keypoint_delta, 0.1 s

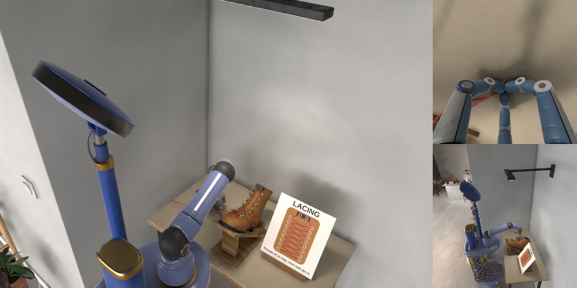R 24 1373 1353, 0 100 -1, 50 1 86, 1, tips 0 -8 134, 7 5 134, -8 4 134. Base. Camera 2174, 1 57 82, 100 -2 0

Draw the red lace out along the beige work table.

R500494501501501504497501496t500506496i493495495m507496495
